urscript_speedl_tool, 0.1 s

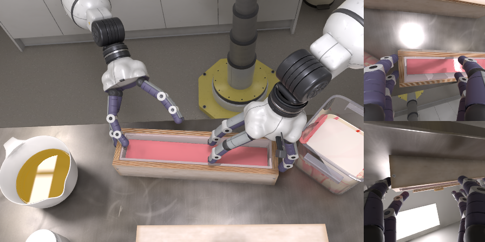R -220 922 509, 30 51 -81, 95 -16 25, 200, tips 27 -109 237, 29 117 235, -29 117 235, -29 -68 244. L 110 905 402, -25 96 -9, -97 -25 5, 185, tips 29 117 235, 29 -94 241, -29 -99 241, -29 117 235. Camera 1032, -9 86 50, 99 11 0

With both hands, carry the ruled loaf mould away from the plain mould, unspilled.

speedl(in_tool([0.007, -0.013, -0.017, 0.01, 0.00, 0.01]), a=5) # right
rq_move(17) # right
set_thumb([0.001, -0.019, -0.001]) # right
set_index([0.000, 0.000, 0.000]) # right
set_middle([0.000, 0.000, 0.000]) # right
set_ring([0.000, -0.231, -0.058]) # right
speedl(in_tool([-0.002, 0.029, 0.008, 0.00, 0.00, 0.01]), a=5) # left
rq_move(40) # left
set_thumb([0.000, 0.000, 0.000]) # left
set_index([0.000, -0.042, 0.000]) # left
set_middle([0.000, -0.030, 0.002]) # left
set_ring([0.000, 0.000, 0.000]) # left
